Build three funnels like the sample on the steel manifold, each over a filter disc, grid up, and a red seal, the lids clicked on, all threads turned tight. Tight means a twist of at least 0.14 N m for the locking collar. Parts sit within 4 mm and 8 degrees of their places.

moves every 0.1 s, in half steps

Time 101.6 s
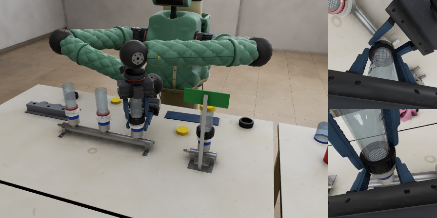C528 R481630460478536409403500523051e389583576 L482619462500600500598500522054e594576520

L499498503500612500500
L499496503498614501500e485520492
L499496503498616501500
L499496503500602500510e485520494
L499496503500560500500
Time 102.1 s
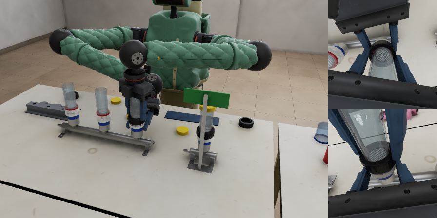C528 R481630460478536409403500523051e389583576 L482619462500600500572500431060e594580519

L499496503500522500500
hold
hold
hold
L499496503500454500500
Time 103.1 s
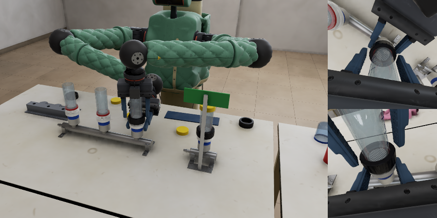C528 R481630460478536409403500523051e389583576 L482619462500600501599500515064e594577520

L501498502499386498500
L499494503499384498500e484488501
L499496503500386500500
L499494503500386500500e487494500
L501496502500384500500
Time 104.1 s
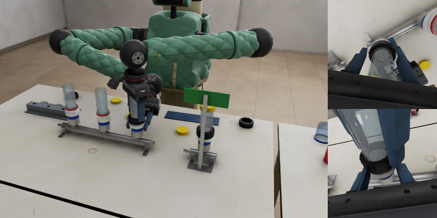C528 R481630460478536409403500523051e389583576 L482619462500600500441500581064e594568522

L499498503500386500500
L499496503500386500500e479488501
L499496503500380500500
L499494503500382500500e480484503
L499496503500382500500
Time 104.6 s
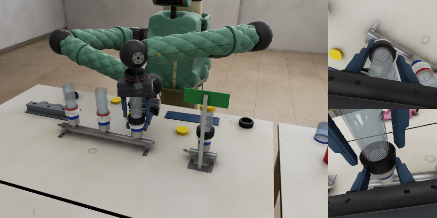C528 R481630460478536409403500523051e389583576 L482619462500600500400500491064e593562524

L499496503500380500500e478484503
L499498504500380500500
L499494503500388500479e478484503
L499496503500432500500
hold
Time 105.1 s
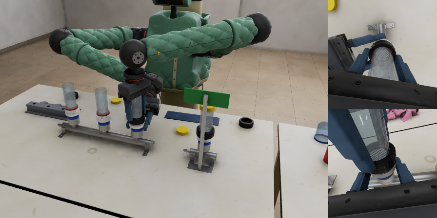C528 R481630460478536409403500523051e389583576 L482619462500600500440500420055e591556527

hold
L501496502500512500500
L499496503500552500500
L499496503500594500500e489534485
L499496503500616500500
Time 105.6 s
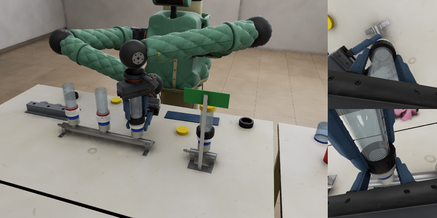C528 R481630460478536409403500523051e389583576 L482619462500600500411500454055e592558526

L499496503500622500500e489536485
L499496503500620500500
L499496503498622501500e489532487
L499496503498620501500
L499496503500616500500e487532487
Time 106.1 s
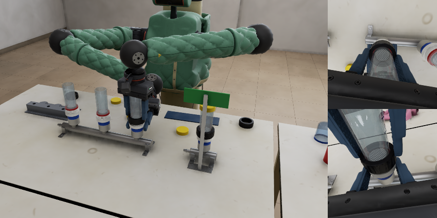C528 R481630460478536409403500523051e389583576 L482619462499600500416500555055e594565523

L499496503499614498500
L499496503497614499500e485530488
L499496503498616501500
L499496503500614500500e486528490
L499496503500614500500
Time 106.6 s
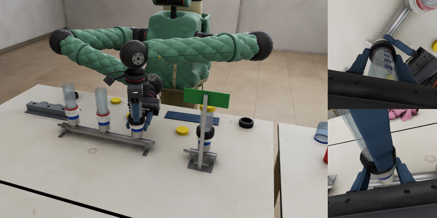C528 R481630460478536409403500523051e389583576 L482619462500600501501499600054e594571522

L499496503497614499500e484524491
L499496503498616501500
L499496503498616501500e487524492
L499496503498614501500
L499496503498616501500e487522492
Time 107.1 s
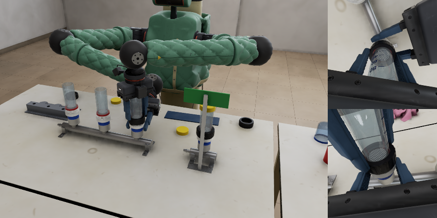C528 R481630460478535409403500523051e389583576 L482619462500600500586500551054e594575520

L499496503500614500500
L499496503500614500500e485522492
L499496503500616500500
L499496503498616501500e487522494
L499496503498616501500
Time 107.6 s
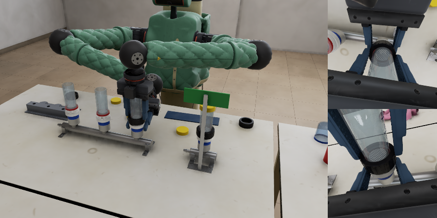C528 R481630460478536409403500523051e389583576 L482619462500600500588500453054e594579519

L499496503500600500511e485518494
L499496503500562500500
hold
hold
hold
hold
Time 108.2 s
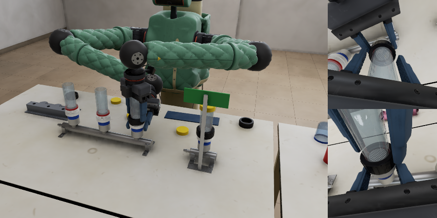C528 R481630460478536409403500523051e389583576 L482619462500600500566500424065e594580519

L499496503500454500500
L499496503500410500500e487500498
L499496503500388500500
L499496504500388500500e485494499
L499498504500386500500
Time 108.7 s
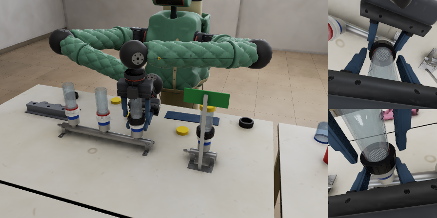C528 R481630460478536409403500523051e389583576 L482619462500600500599500484065e594578520

L499496503500384500500e485492499
L499496503500386500500
L499494503500386500500e483490499
L499498503500386500500
L499496503500386500500e483492499
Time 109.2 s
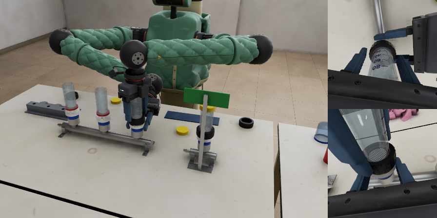C528 R481630460478536409403500523051e389583576 L482619462500600500557500582065e594574521

L499496503500386500500
L499494503500384500500e483490499
L499496504500384500500
L499496503500384500500e484488501
L499496503500386500500
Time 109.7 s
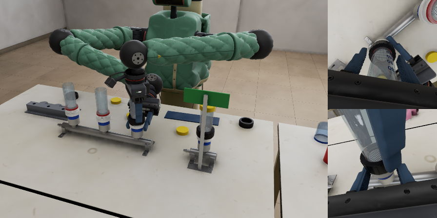C528 R481630460478536409403500523051e389583576 L482619462500600500460500592065e594569522

L499494503500384500500e482488502
L501496504500384500500
L501496502500384500500e482488502
L499496503500382500500
L499496503500382500500e479486501
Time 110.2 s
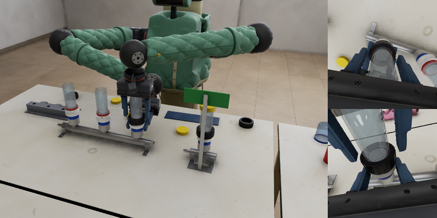C528 R481630460478536409403500523051e389583576 L482619462500600500403500522065e593564524

L499496503500382500500
L499496503500378500500e478482503
L499498503500380500500
L499494503500390500493e478486503
L499496504500432500500
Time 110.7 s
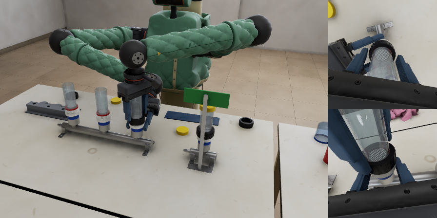C528 R481630460478536409403500523051e389583576 L482619462500600500436501423058e592557526

L499496503498472501493
L499496503498496501493
hold
hold
L499496503500512500493
L499496503500552500500e488524489
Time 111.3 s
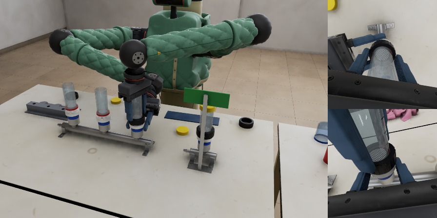C528 R481630460478536409403500523051e389583576 L482619462500600500440500420056e592557526

L499498503500594500500
L499498503500616500500e490538484
L499498503500620500500
L499496503500620500500e489534485
L499498503500618500500
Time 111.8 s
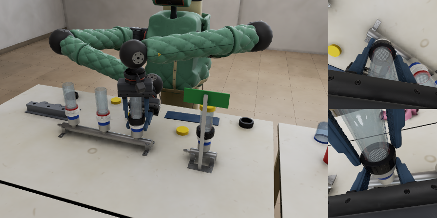C528 R481630460478536409403500523051e389583576 L482619462500600500400500494056e593563524

L499496503500618500500e487532487
L499498503500616500500
L499496503498616501500e487532487
L499496503498618501500
L499496503498616501500e488528489
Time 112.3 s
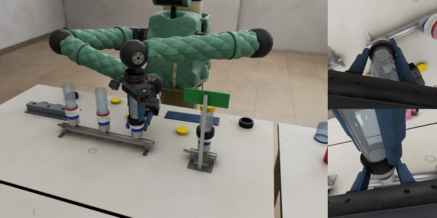C528 R481630460478536409403500523051e389583576 L482619462499600500452500588056e594569522

L499498503499616498500
L499496503497612499500e484524491
L499496503498616501500
L499496503498616501500e486528490
L499498503500614500500e484526491
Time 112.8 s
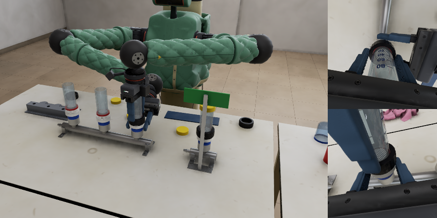C528 R481630460478536409403500523051e389583576 L482619462500600501550500587056e594574521

L499496503498616501500
L497496503498614501500e484526491
L499498503500614500500e485522492
L499496503500612500500
L499496503500606500500e487522494
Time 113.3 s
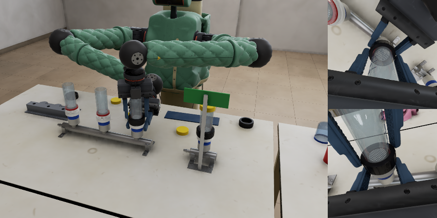C528 R481630460478536409403500523051e389583576 L482619462500600500600500505056e594577520

L499496503500598500500
L499496503500580500500
L499496503501560502500e485514494
L499496503501546502500
L499496503500528500500
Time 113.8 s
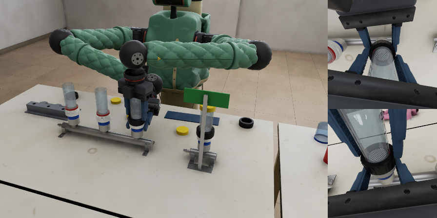C528 R481630460478536409403500524051e389583576 L482619462500600501582500443056e594579519

L499496503500514500500
hold
hold
R499496504499498498524 L499496503498502501516
hold
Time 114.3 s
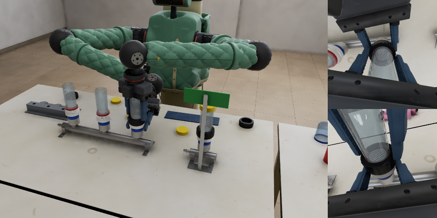C528 R481630460478536409403500524051e389583576 L482619462500600500579500438056e594580519

hold
hold
hold
hold
R500494506 L499492504500492500500
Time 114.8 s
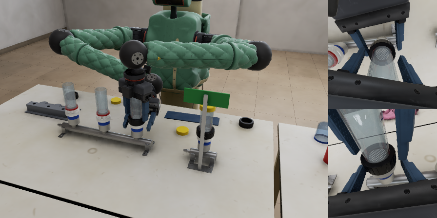C528 R481630460478536409403500523075e389583576 L482619462500600500578500438072e594580519

R504488520 L499472504500468500500
R509482539 L499450503500438500500e480478503
R512474559 L497428503500410500500e472462505
R510468575 L499416504500400500500e473460507
R491466585 L499418504500432500500e472468505
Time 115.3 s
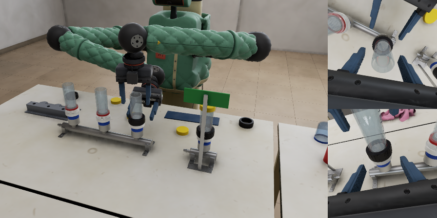C528 R483624473479536409403501523075e386580579 L482604462500600500600500498072e592571521

R464470592 L506426504500470500500e478476503
R428476586 L532434513500478500500e509478508
R404484572 L563444525500464500503
R402488559 L601474536500446500500
R415490548 L618508543500436500500e611514522
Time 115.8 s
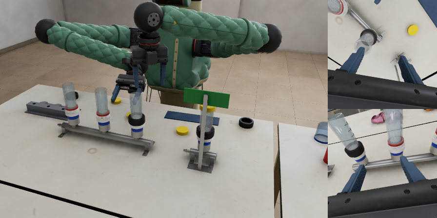C528 R464620492479536409403501523075e368576595 L497593468500600500595501531075e603565525

R434494537 L629540545502430499500e621524527
R458496525 L625552545502432499500e616530531
R477498512 L624558543502432499500e615536535
L622558543502432499500e613536542
R499496503 L620558544502434499500
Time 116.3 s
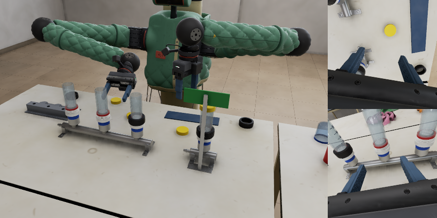C528 R456620496479536409403501523075e359577604 L528607478500600500560500580075e636571535

L621558546500434500500
L618556544500434500500
L618556544502434499500e594542559
L618554543502434499500e592540566
L620556544502432499500e592546572
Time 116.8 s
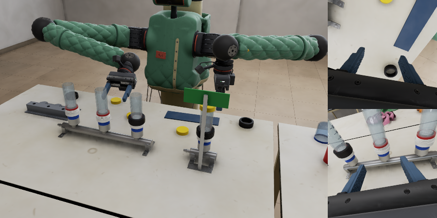C528 R456619496479536409403501523075e359577604 L559622489499600499505501600075e664582552

L618554544502434499500e584550573
L618554544502436499500e581554578
L606548540499442498500e569548574
L590542535499448498500e553542562
L566530526500462500500e538528549
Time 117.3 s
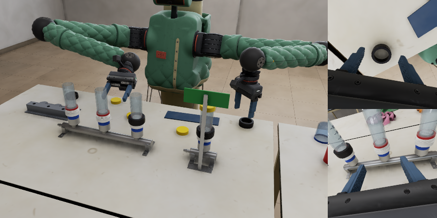C528 R456619496479536409403500523075e359577605 L586635498500600499455500589075e685594573

L544520517502474499500e522522528
L522506509e508506510
Le499502498
L499496503500500500500
hold
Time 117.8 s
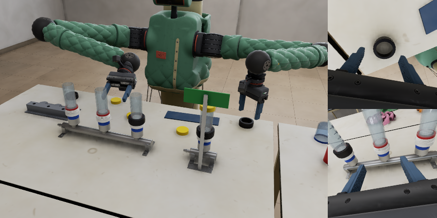C528 R456620496479536409403501523075e359577604 L591638500500600500448500585075e689597578

L499498503
L496510506
L493524511
R499498503 L494534508
L497534505
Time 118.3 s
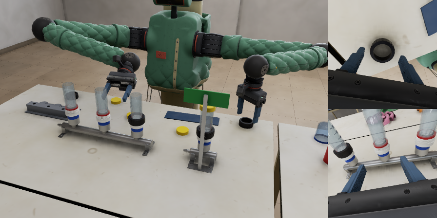C528 R456620496479536409403501523075e359577604 L590643501500600500448500585075e689598578

L499526503
L499516503
hold
hold
hold
L499496503499500498469
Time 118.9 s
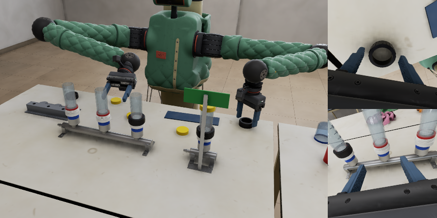C528 R456620496479536409403501523075e359577604 L590647501500600500448500585075e689599579

hold
hold
hold
hold
hold
R496500495 L499484503
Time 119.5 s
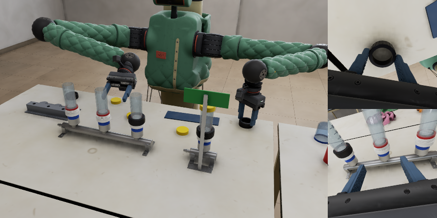C528 R456620496479536409403501523075e359577604 L590647501500600500448500585056e689599578

R494506481 L499464503498498501500
R489514461 L482442498498490501500
R485520444 L455428492500476500500e466464455
R483522436 L422428486502462499500e445450430
R481522439 L395432483500448500500e430442418
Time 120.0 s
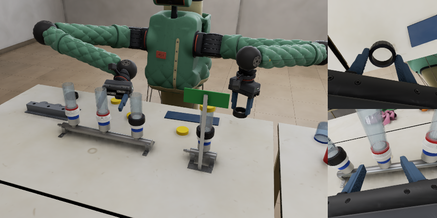C528 R453625483478536409403501523075e361581601 L579632499500600500432500573056e684593571

R485518448 L381438479500440500500
R488514458 L379440480500438500500
R492512463 L377440478498438501500
R492510469 L378442478498438501500e400440424
R492506477 L378442478498438501500e396440429
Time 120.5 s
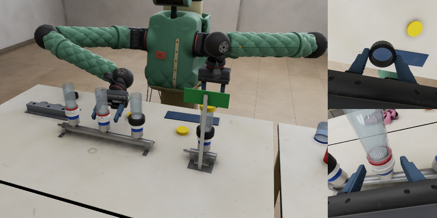C528 R451629472478536409403500523075e363584597 L548618492501600500404501526056e662578551

R495504485 L379440480500438500500e394444435
R497502492 L379444480501438502500e388450438
L378442478498438501500e385446446
L377442478498436501500e380446452
L375440479498436501500e376448457
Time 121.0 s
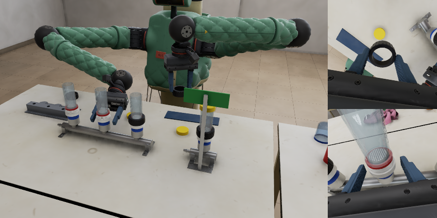C528 R450630470479536409403501523075e364585596 L517604486501600501404501471056e634563538

L378442478498438501500e373452463
L381444479498438501500e372456469
L381444479498438501500e369458475
L374446477498436501500e360460480
L372454478498436501500e355468483
